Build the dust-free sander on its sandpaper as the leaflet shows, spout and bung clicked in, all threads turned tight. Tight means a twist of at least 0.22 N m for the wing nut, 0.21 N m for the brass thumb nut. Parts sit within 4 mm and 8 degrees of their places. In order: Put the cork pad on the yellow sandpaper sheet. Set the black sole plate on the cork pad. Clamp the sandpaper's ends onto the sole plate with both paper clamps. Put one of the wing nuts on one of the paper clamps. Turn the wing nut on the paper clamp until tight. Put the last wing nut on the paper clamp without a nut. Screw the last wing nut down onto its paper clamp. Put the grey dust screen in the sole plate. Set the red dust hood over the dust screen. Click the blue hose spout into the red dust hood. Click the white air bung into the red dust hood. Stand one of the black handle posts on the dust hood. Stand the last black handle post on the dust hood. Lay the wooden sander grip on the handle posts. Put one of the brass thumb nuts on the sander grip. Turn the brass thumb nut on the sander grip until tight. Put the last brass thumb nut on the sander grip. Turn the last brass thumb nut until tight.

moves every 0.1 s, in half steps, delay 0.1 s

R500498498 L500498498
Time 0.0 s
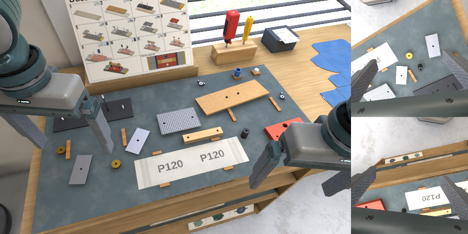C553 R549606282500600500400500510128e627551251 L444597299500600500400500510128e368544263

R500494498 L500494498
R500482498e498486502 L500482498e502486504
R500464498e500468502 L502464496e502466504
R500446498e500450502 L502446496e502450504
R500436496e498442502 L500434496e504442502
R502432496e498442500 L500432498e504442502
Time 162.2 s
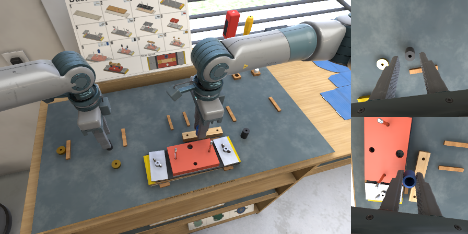C553 R511639334500600501477499597024e595571354 L440644332500600500477500597039e382558274

R486500469
hold
hold
hold
hold
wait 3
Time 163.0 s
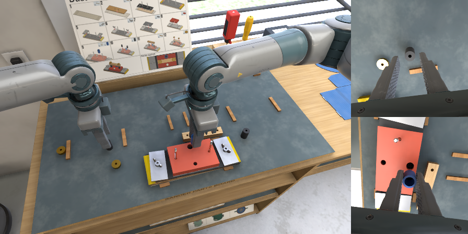C553 R508640328500600500477500597024e589573354 L440644332500600500477500597039e382558274

hold
R501500498
R495504496
R491506495
R489508495
R489506495
R491506495
R495504496
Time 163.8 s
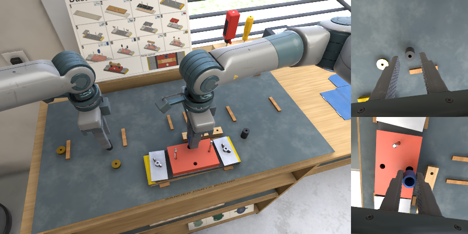C553 R506641328500600500477500597024e587574353 L440644332500600500477500597039e382558274

hold
R501506498
R502510499
R502516499
R502518499
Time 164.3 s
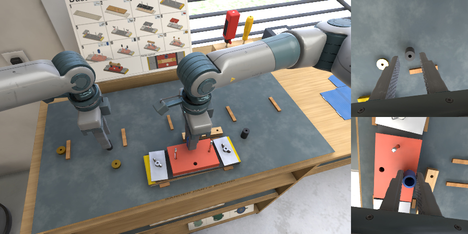C553 R505643328500600500477500597024e586575353 L440644332500600500477500597039e382558274

R502518499
R502518499
R502522499
R502526499
R502528499
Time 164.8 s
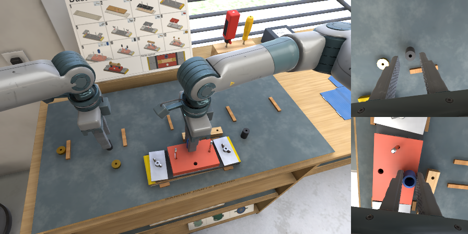C553 R505645328500600500477500597024e586576353 L441644332500600500477500597039e382558274

hold
hold
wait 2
R504510499
R504502499
R504494499
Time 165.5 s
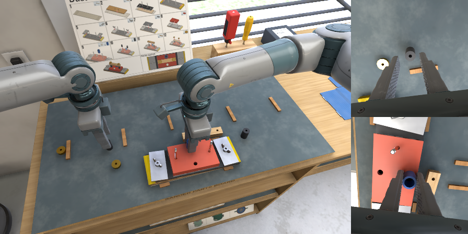C553 R505646327500600500477500597024e586577353 L440644332500600500477500597039e382558274

R502488499
R502486499
hold
hold
hold
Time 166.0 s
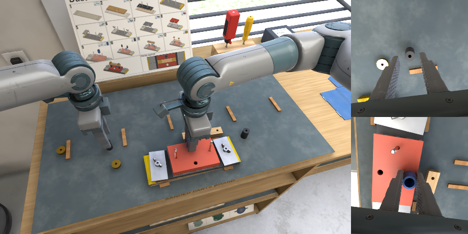C553 R505645327500600500477500597024e586576353 L440644332500600500477500597039e382558274

hold
R502502499
R502508499
hold
R502504499500500500518
hold
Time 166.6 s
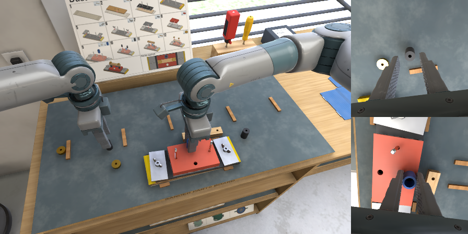C553 R505646327500600500477500597024e586577353 L440644332500600500477500597039e382558274

hold
hold
R502496499 L502500499
R502484499 L501506498
R504468501 L500516500
R511440511e510456509 L498530499
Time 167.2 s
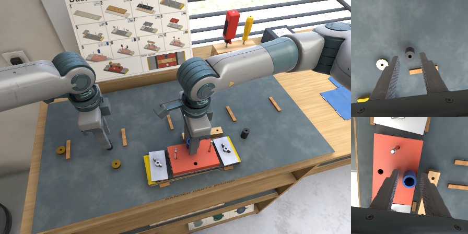C553 R505644328500600500477500597042e586577353 L440645332500600500477500597039e382558274

R525422530 L496538499
R555436565 L499534498
R581466597500500500497 L501526498
R601496622 L502514499502500501500
R609510632 L502506501502500501471
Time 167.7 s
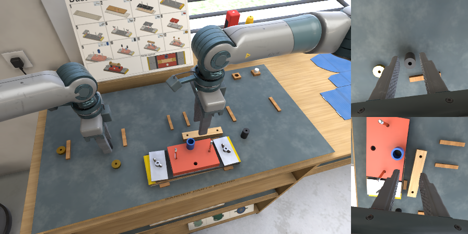C553 R514633340500600500477500597039e596568354 L439652332500600500477500597039e382562274

R610518634
R608520634
R608522636
R608522636502500499497
R609522636502500499497
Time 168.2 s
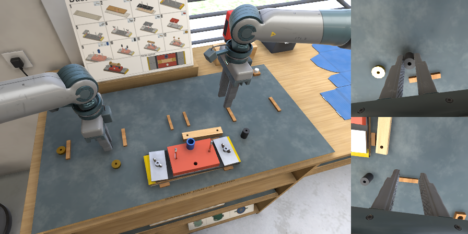C553 R537638369500600499477501597039e619567350 L440653332500600500477500597020e382562273

R608520636
R610520634
R608520634e511494497
R608522634
R604520633
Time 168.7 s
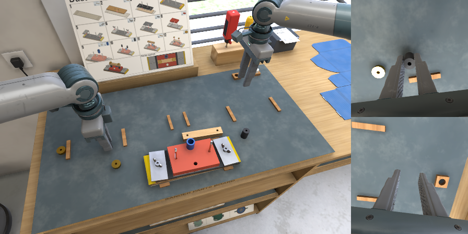C553 R561643398500600499477501597036e628567347 L440653332500600500477500597020e382562273

R595518622
R581514604
R560510577
R538506550
R520502526
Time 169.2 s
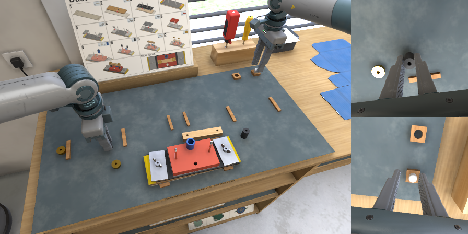C553 R579646421500600499477501597036e623567348 L440653332500600500477500597020e382562273

R507500510
hold
hold
hold
hold
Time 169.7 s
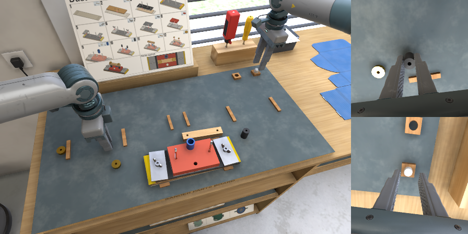C553 R581647424500600500477500597036e621567349 L440653332500600500477500597020e382562273

hold
R497496497 L499498498
hold
hold
R499498496 L499498498
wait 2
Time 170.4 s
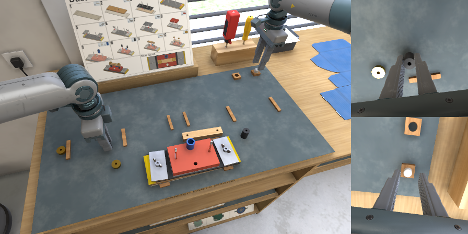C553 R580647424500600500477500597036e621567349 L439653332500600500477500597020e382562273

hold
R499510496
R500522494
R500530492
R500528494
R499518496
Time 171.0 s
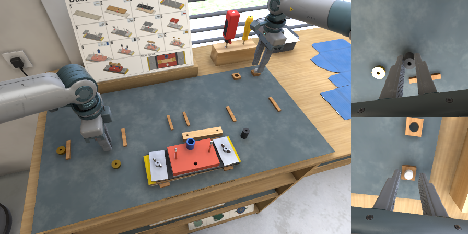C553 R580650423500600500477500597036e621569349 L439653332500600500477500597020e382562273

hold
hold
hold
R501498498500500500472
hold
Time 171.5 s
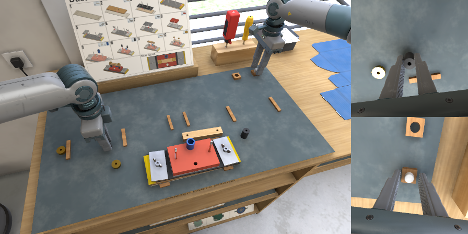C553 R580652423500600500477500597036e621570349 L439653332500600500477500597020e382562273

hold
hold
R501498496
hold
hold
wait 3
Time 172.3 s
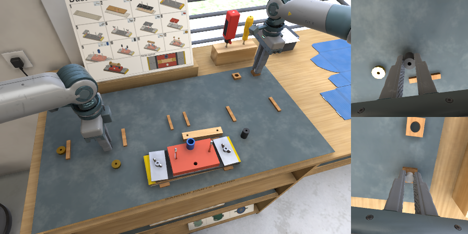C553 R580652423500600500477500597016e621570349 L439653332500600500477500597020e382562273

R502498499
hold
hold
R501486498500500500500
R500470494
R486452475
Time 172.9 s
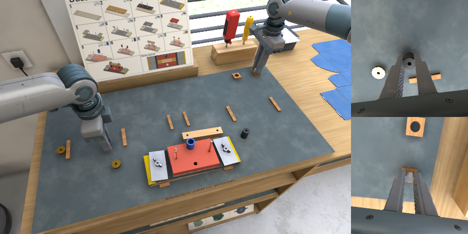C553 R580652423500600500477500597016e621570349 L439653332500600500477500597020e382562273

R471444448
R446448412
R429458381
R416464362
R410466353
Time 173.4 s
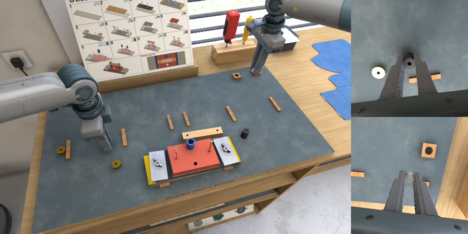C553 R571642408500600501477499597016e629565347 L439652332500600500477500597020e382562273

R408468352
R409468350
R411468351
R411468351
R408468352e453494520
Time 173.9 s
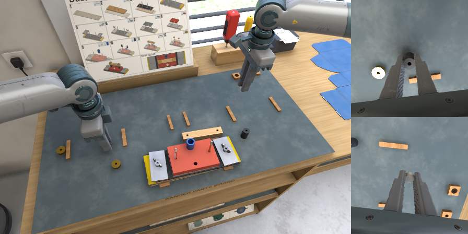C553 R551635377500600501477499597016e631564346 L439653332500600500477500597020e382562273

R408468352e439492525
R408468352
R409468350 L501500498
R409468350
R411468351
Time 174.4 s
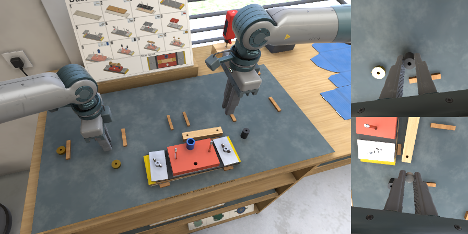C553 R532628346500600501477499597016e619563351 L439653332500600500477500597020e382562273

R410470353
R413474357
R430500385e382510507
R450534418e415528499
R475566454e462546496
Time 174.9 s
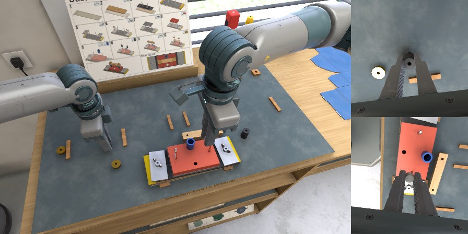C553 R514625318501600501477499597016e591562355 L439653332500600500477500597020e382562273

R491584479
R500574494
R501556498
R502530499
R502514499
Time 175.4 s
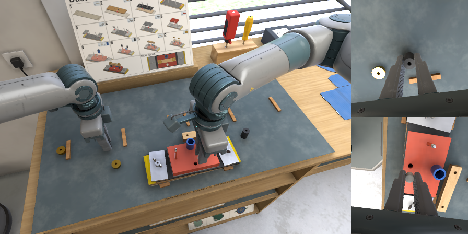C553 R512639314500600500477500597016e586572354 L439653332500600500477500597020e382562273

hold
R502500499
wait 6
R498500499
R494504498
R491506495
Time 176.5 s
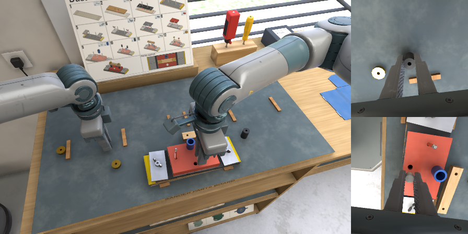C553 R511641314500600500477500597016e586574353 L439653332500600500477500597020e382562273

R489508495
R489506495
R491506495499500502500
hold
R499502498
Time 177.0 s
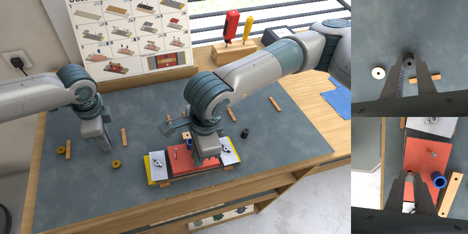C553 R509642313500600500477500597016e584575353 L439653332500600500477500597020e382562273

R500504500
R502508501
R502512499
R502514499
R502516499
